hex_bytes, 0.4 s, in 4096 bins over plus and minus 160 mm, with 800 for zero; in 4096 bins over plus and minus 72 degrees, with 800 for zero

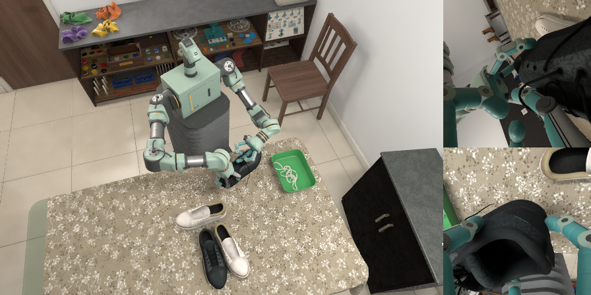R 10 1318 633, 15 98 13, -94 10 33, 90, tips 0 -57 147, 45 22 146, -47 22 147. L 68 1249 687, -71 30 -63, 21 96 21, 9, tips 0 0 146, 16 -9 109, -16 -10 109. Base. Camera 1564, -1 85 52, 100 1 0

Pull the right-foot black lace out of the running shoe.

80080080080080080078280080080080080080080080080084B7147F987C7EF846EEB800800800800800800800800800800800800
